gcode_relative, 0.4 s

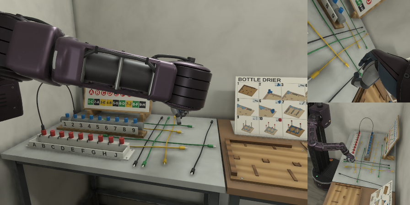R 551 -274 134, -2 -26 -97, 89 43 -13, 11, tips 14 22 91, 14 56 92, 5 36 62, -8 34 55, -18 33 50. Base. Camera -113 -548 420, 83 48 -27, 50 -87 -1

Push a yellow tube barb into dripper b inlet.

G91 G1 X37.6 Y-2.5 Z-33.7 A-9.8 B-9.7 C3.7 S11.3
